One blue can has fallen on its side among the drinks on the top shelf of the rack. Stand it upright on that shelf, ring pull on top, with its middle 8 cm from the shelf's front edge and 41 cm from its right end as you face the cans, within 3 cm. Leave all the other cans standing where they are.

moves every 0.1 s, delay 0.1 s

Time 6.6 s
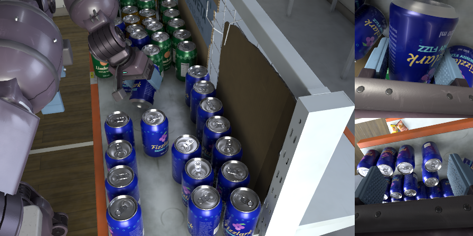C544 R440611381499600500480500598094e445581295 L479654440546586521415535539065e419579500

L488493490519516486500e501485482
L489494490519515487500e503486477
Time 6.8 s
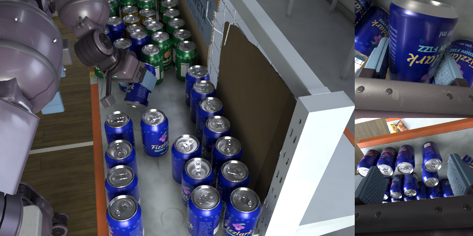C544 R440611380499600500480500598094e445581295 L475652438559577526426537556065e419576497

L489495490520514487500
L488496490520514487500
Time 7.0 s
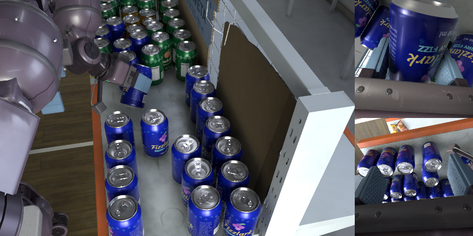C544 R440611381499600500480500598094e445581295 L474652436566569529434536566065e419573493

L488496491520514486500
L488497491520513486500
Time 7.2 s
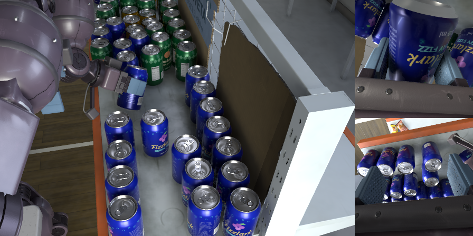C544 R440611380499600500480500598094e445581295 L471651434577556531447530579065e420571488

L489498490521513486500
L489499490521513487500
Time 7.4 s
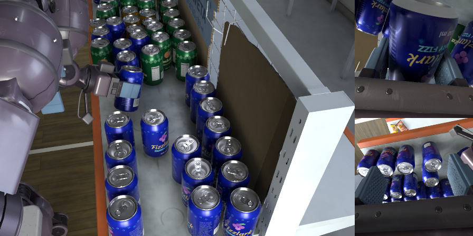C544 R440611381499600500480500598094e445581295 L469650432585543530457524587065e422570483

L489499491520512487500e509498465
Re502501501 L489499492517510488500e508499466
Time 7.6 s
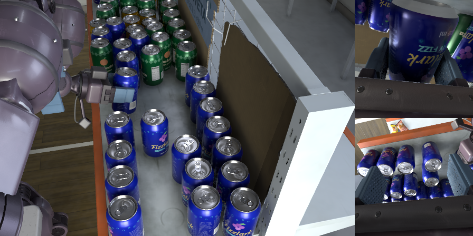C544 R440611380499600500480500598094e445581295 L467650430591531527467514593065e424570476

L492501494514508491500e506500472
Re498498499 L494502495510506493500
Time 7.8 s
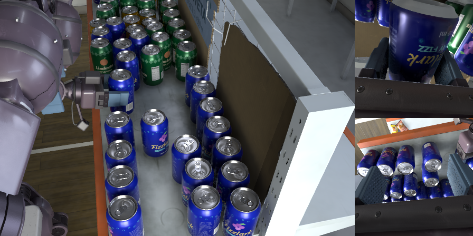C544 R440611380499600500480500598094e445581295 L464650429595520524475506597065e426570469

L496501498506504496500
hold
